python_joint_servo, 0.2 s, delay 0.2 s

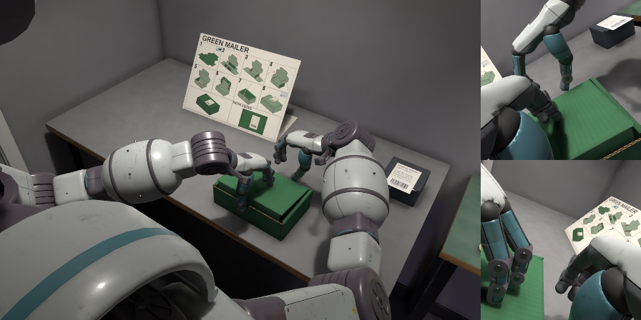R joints 54 16 -39 64 80 -67 -50, 774 23 105, -6 27 -96, 32 92 23, 49, tips 21 24 153, 30 94 155, 6 94 154. L joints 34 28 -44 113 12 -78 50, 624 41 102, 6 -10 -99, -100 4 -7, 107, tips 21 2 153, 30 -120 154, 6 -130 153. Torso joints 563. Base. Camera -34 -365 900, 62 43 -66, 58 -81 2
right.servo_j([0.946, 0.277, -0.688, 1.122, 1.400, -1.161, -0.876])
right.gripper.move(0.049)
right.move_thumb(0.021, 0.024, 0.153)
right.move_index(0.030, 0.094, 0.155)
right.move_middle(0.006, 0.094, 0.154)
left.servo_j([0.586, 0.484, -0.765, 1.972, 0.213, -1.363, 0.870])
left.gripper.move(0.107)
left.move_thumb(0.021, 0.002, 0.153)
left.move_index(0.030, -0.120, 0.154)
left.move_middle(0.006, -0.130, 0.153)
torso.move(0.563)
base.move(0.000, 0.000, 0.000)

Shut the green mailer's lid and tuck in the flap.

right.servo_j([0.937, 0.278, -0.682, 1.129, 1.402, -1.151, -0.874])
right.gripper.move(0.058)
right.move_thumb(0.027, 0.015, 0.154)
left.servo_j([0.593, 0.480, -0.762, 1.953, 0.249, -1.381, 0.860])
left.gripper.move(0.088)
left.move_index(0.030, -0.118, 0.155)
left.move_middle(0.005, -0.110, 0.155)
torso.move(0.560)
